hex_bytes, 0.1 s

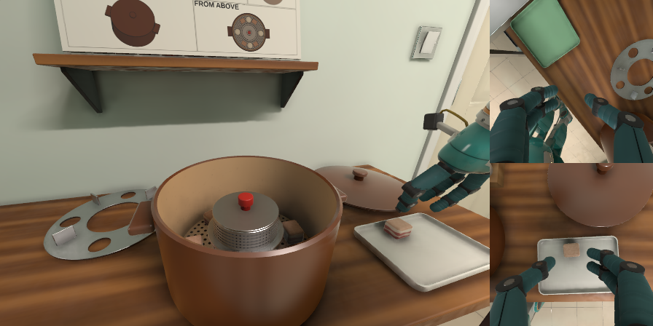R 301 187 284, -10 94 34, 96 1 27, 47, tips 0 -33 146, 12 31 147, -12 31 147. L -381 69 103, 0 100 1, 39 -1 92, 39, tips 0 29 146, 12 -28 146, -12 -28 146. Base. Head -14 22. Camera 275, 0 37 93, 100 0 0

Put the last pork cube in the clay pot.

8008008007FD8097FBA08800800800800800800800800800800800800800800800AF7800800800800800800800800800800800800800800
